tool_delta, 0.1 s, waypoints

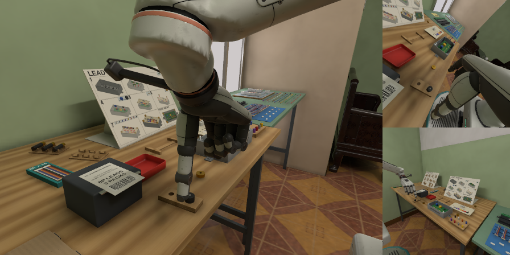R 29 219 405, 2 100 6, 48 -6 88, 99, tips 21 -15 175, 21 148 176, 9 62 105, -14 57 94, -30 55 85. Base. Camera 317, 1 31 95, 100 -2 0

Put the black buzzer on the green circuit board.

R501500501500499499492t500508501i500490502m500500500l500500499 B500500500
